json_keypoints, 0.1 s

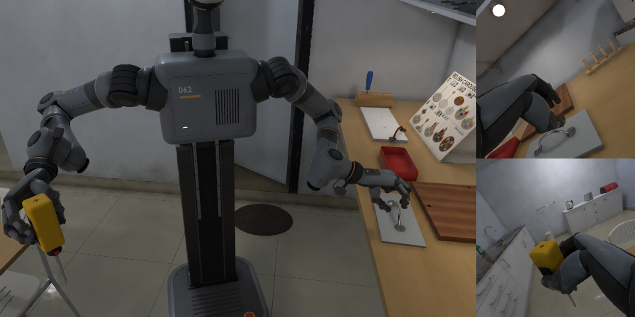R 471 -379 264, 70 51 -49, 62 -79 7, 36, tips 23 19 124, 26 71 125, 6 70 124, -14 68 120. L 381 474 112, 20 49 -85, -31 -79 -53, 26, tips 17 -26 123, 25 -68 125, 6 -68 124, -13 -40 66. Base. Camera 1068 -121 702, -86 18 -48, 21 98 -1
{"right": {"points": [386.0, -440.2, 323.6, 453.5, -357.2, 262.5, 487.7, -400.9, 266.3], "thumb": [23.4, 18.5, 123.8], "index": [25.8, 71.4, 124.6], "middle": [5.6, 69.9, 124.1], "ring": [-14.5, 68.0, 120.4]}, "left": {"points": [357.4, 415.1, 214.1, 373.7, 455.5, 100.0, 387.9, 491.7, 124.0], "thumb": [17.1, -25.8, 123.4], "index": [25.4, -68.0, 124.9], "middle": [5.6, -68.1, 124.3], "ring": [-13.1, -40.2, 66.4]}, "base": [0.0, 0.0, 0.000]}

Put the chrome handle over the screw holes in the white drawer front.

{"right": {"points": [385.4, -440.1, 324.4, 457.6, -363.1, 263.8, 482.5, -395.0, 266.6], "thumb": [24.5, 48.7, 115.7], "index": [24.7, 53.9, 120.3], "middle": [5.6, 62.2, 120.9], "ring": [-14.4, 64.6, 119.4]}, "left": {"points": [326.2, 448.1, 209.8, 338.8, 489.7, 95.6, 350.3, 527.1, 119.7], "thumb": [17.0, -25.9, 123.4], "index": [25.5, -67.9, 124.9], "ring": [-13.3, -40.0, 65.9]}, "base": [0.1, 0.0, 0.000]}
